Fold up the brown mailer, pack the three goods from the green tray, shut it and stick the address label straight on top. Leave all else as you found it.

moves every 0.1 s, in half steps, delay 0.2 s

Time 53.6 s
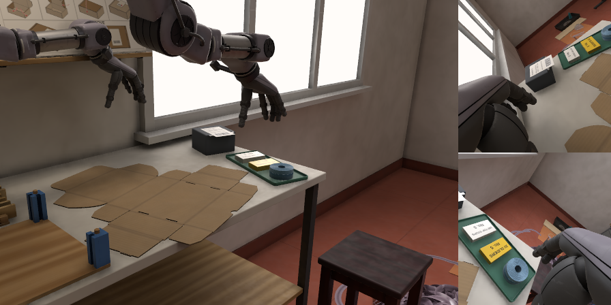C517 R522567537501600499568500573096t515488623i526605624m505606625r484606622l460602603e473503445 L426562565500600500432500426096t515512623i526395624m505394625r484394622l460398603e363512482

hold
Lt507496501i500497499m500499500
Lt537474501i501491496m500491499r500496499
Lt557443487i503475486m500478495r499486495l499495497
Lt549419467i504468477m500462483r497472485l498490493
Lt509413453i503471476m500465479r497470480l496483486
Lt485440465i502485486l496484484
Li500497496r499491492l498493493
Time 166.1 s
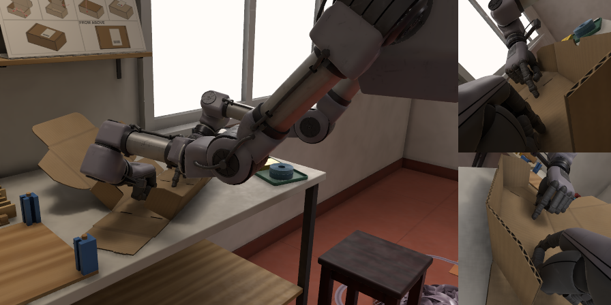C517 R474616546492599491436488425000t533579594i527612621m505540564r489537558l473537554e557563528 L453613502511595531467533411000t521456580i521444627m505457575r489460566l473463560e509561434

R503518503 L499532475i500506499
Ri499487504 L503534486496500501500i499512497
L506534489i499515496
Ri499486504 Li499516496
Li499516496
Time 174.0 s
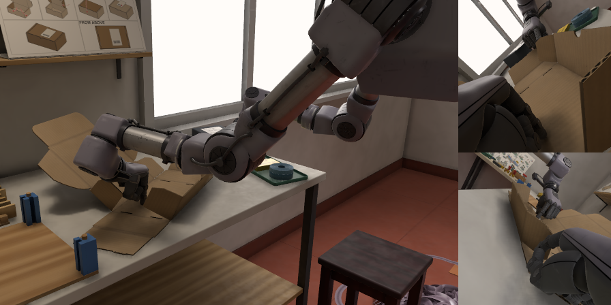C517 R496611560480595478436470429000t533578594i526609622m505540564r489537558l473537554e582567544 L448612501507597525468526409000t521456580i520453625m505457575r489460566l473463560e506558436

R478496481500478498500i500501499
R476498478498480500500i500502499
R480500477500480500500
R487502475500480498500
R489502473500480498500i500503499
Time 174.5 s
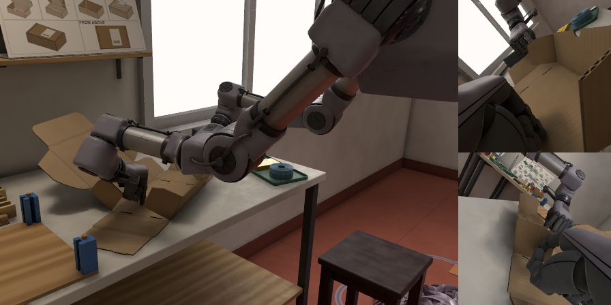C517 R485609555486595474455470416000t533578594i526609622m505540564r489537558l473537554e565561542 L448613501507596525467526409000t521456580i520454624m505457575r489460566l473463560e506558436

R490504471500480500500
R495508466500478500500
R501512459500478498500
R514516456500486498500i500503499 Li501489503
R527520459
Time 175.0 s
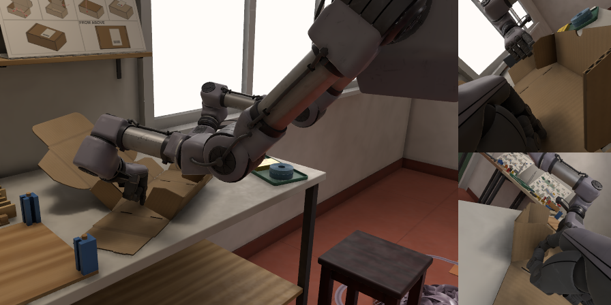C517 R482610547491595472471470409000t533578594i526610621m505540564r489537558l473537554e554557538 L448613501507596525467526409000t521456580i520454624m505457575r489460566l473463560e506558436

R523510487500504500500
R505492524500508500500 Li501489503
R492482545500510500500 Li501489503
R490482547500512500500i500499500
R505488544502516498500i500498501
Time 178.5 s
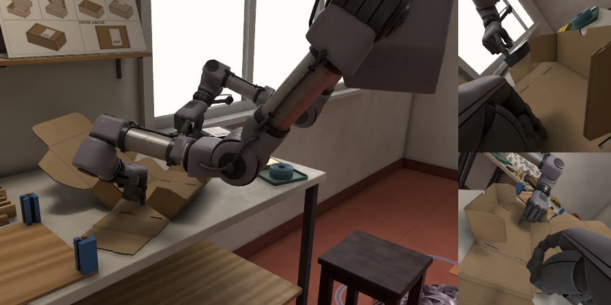C517 R473595570490598484446481418000t533578594i526610621m505540564r489537558l473537554e560564563 L448613500507597525468526409000t521456580i521451625m505457575r489460566l473463560e510563445

R524502495 L531538497497504497500 B506494508
R519504498498502500500 L529538498 B504495506
R515502499 B502497504
hold
hold
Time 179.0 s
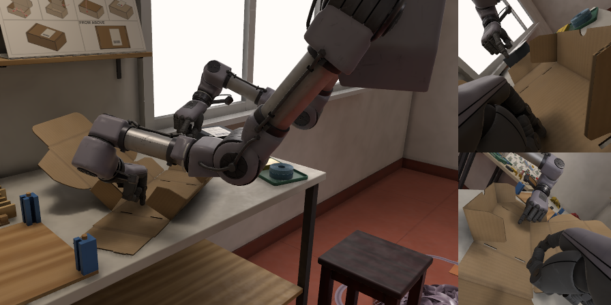C517 R473595570489598483446480418000t533578594i526610621m505540564r489537558l473537554e561566567 L448613500508596525468526409000t521456580i521451625m505457575r489460566l473463560e510563447

L521536498
L523536499
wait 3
L517536496
L514536493
L512536492
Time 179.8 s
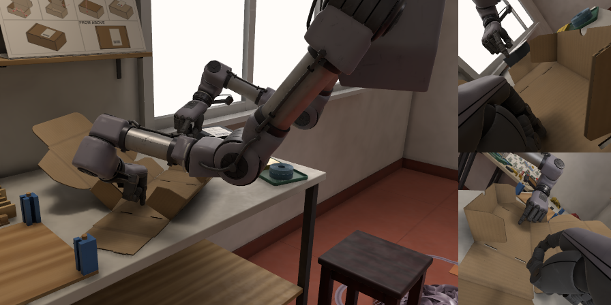C517 R473595570489598483446480418000t533578594i526610621m505540564r489537558l473537554e562566567 L448613500508597525468526409000t521456580i521451625m505457575r489460566l473463560e510563447

L513534497
hold
Li501492501
Li501493501
hold
R503502503 Li501494501
R490510516500502500500
R472520533500504500500 Li500495501
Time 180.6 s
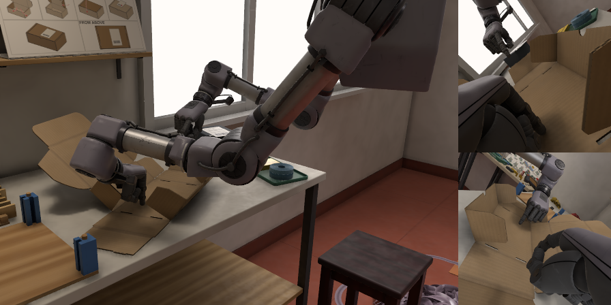C517 R473595570490598483446480418000t533578594i526610621m505540564r489537558l473537554e561566567 L447613499508596525468527409000t521456580i521448626m505457575r489460566l473463560e509563446

R462524543500506500500
R462524543500506502500
R464526543500506502500 L515534497i500495501
R462526541502506500500
R460528532502506500500 Li500496501
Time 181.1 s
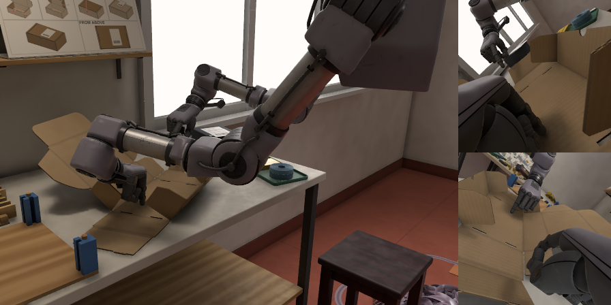C517 R464600579488598483443479421000t533578594i526610621m505540564r489537558l473537554e550559569 L448613500508596525468527409000t521456580i521449626m505457575r489460566l473463560e510563446

R461530518
R461532512
R461530508
R473522494 Li500496500
R487514475
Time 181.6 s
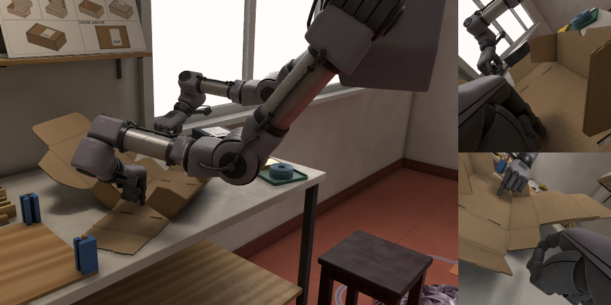C517 R452608586487598483441479422000t533578594i526610621m505540564r489537558l473537554e531545570 L448613500508596525468527409000t521456580i521449626m505457575r489460566l473463560e510563446

R495512466
R496510462 Li500497500
R515494470500494500500
R540482474500486500500
R552478466500484500500
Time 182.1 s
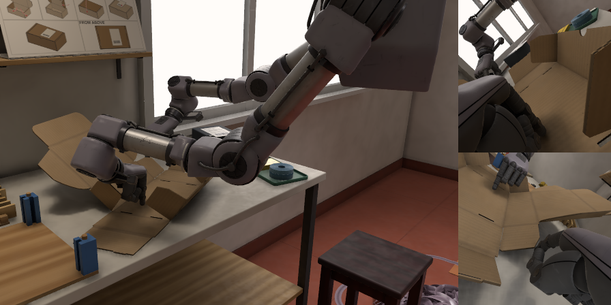C517 R447611578487598483441479422000t533578594i526610621m505540564r489537558l473537554e532549565 L448613500508596525468527409000t521456580i521449626m505457575r489460566l473463560e510563446

R553484452498488498500
R538496449494496501500
R522502456488502508500
R517506461484506509500
R515508460484508509500i500502500 Li500496501
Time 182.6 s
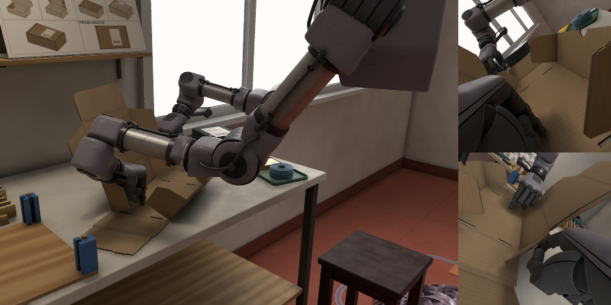C517 R457605569487597480448476418000t533578594i526609622m505540564r489537558l473537554e545561561 L448613500508596525468527409000t521456580i521450625m505457575r489460566l473463560e510563446

R510508461490514506500
R508506463495520503500i500503499
R507506460498522502500i500503499
R504506462500522500500
R499510459500526500500i500503498
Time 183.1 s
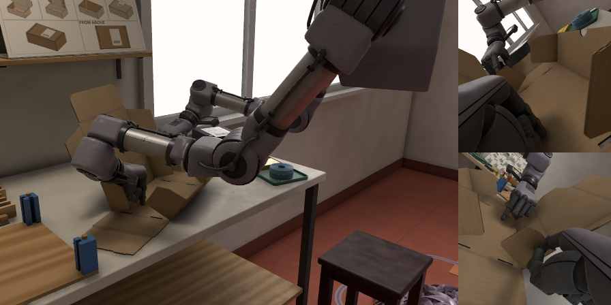C517 R459606559478594474439466428000t533578594i526609622m505540564r489537558l473537554e556569555 L448613500508596525468527409000t521456580i521450625m505457575r489460566l473463560e510563446

R493518456500528500500i500504498
R489528459500528500500i500503498
R483532468502524500500i500501499
R497514493502508498500
R516486520500488498500
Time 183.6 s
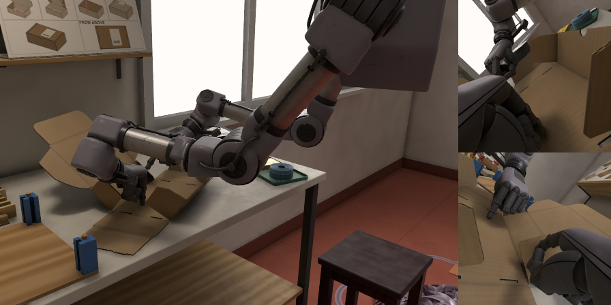C517 R456611548472594479424465446000t533578594i527613620m505540564r489537558l473537554e560574540 L448613500508596525468527409000t521456580i521450625m505457575r489460566l473463560e510563446

R529470537500478500500
R530468539500478500500
R521476544502478498500i500498501
R509486551503476497500
R504492556503476497500
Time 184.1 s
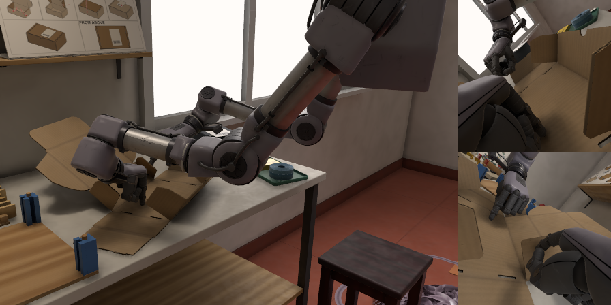C517 R460606554475594477431466436000t533578594i527612620m505540564r489537558l473537554e560571552 L448613500508596526468527409000t521456580i521450625m505457575r489460566l473463560e510563446

R504492556503478497500i500499501
R507474544500484498500
R510454529498490500500
R515444524498494502500
R516444522496496501500
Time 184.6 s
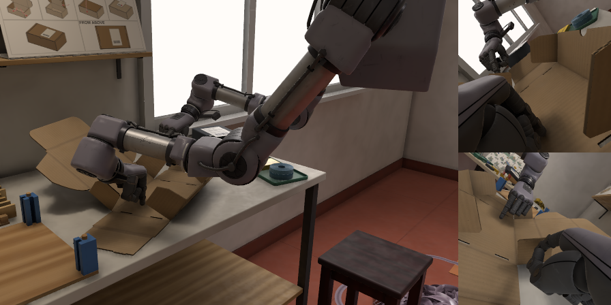C517 R460600568481595475443468424000t533578594i526610621m505540564r489537558l473537554e553563565 L448613500508596525468527409000t521456580i521450625m505457575r489460566l473463560e510563446

R511464515 Li500497500
R505486505
hold
hold
hold
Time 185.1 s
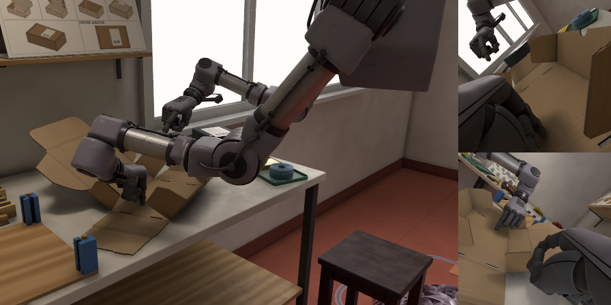C517 R461590572480594472446466423000t533578594i526610621m505540564r489537558l473537554e553561569 L448613500508596525468527409000t521456580i521450625m505457575r489460566l473463560e510563446

hold
hold
R507504497
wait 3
L511522496496496499500
L509510498497492497500
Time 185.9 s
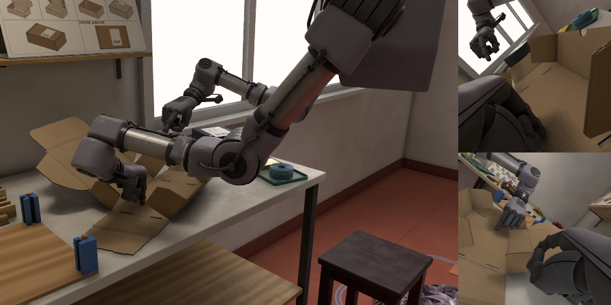C517 R462590572480594472445466423000t533578594i526610621m505540564r489537558l473537554e554561569 L448613500508596525468527409000t521456580i521450625m505457575r489460566l473463560e510563446

L504498501498492498500
L499488506500490498500
L482490517500482500500
L467500528500474500500i500501500
L462506533500472500500
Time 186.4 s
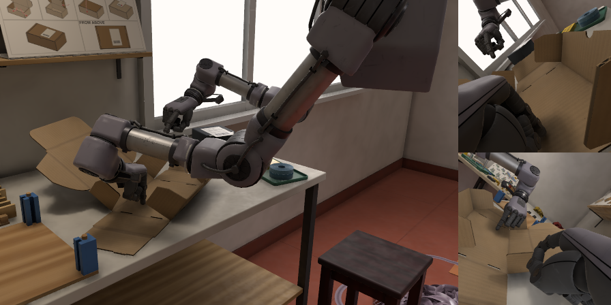C517 R462590571481594472445466423000t533578594i526610621m505540564r489537558l473537554e554561569 L448611501509596526476527407000t521456580i521451625m505457575r489460566l473463560e511564447

R502500498 L463508531500472502500i500501500
R510496494500498500500 L466506525500482502500
R516490491 L471502520
R519486490500498500500 L472500516
R519486490500496500500 L472500516
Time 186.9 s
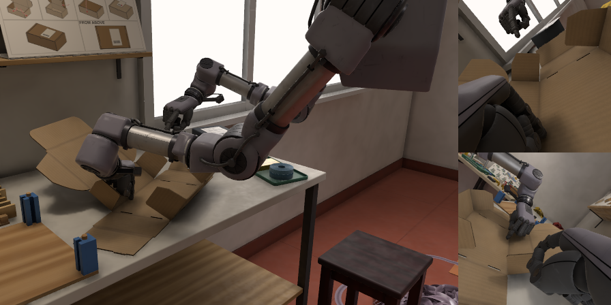C517 R464589570481594472446466423000t533578594i526610621m505540564r489537558l473537554e556562570 L437612509503596526496527404000t521456580i520454624m505457575r489460566l473463560e507559451

R519486490 L474502517
R518488492498498500500 L478498516
R511492494 L500480508
L525460499
L538452494
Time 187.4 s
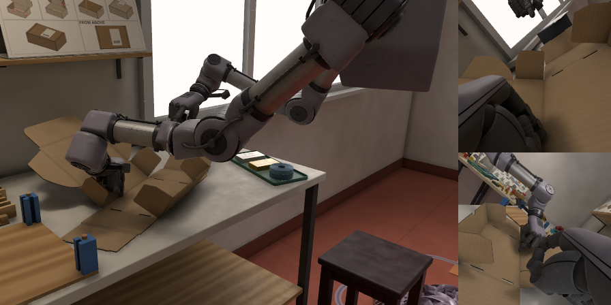C517 R468585568481594472448466422000t533578594i526610621m505540564r489537558l473537554e560563571 L431611513503596526496526404000t521456580i520454624m505457575r489460566l473463560e501554453

L541448491
L541442480504500499500
L546432469509502498500
L549430464509504498500
R499500494 L545432463509504498500
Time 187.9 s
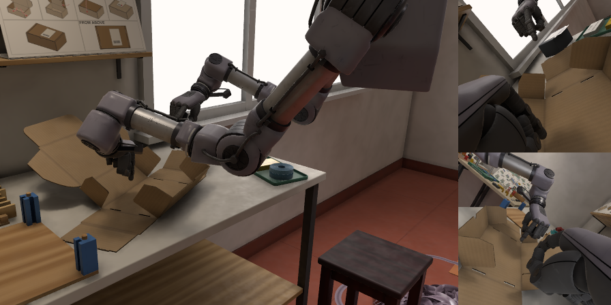C517 R469585568481594471448466422000t533578594i526610621m505540564r489537558l473537554e560563571 L441596510502596529496529404000t521456580i520454624m505457575r489460566l473463560e515564452

R494494470500498500500 L520448457509502498500
R490486443500496502500 L495466448
R486482425498494502500 L480476440505502497500
R488484424498494502500 L477478444
R489484428498496502500 L479478448504500499500
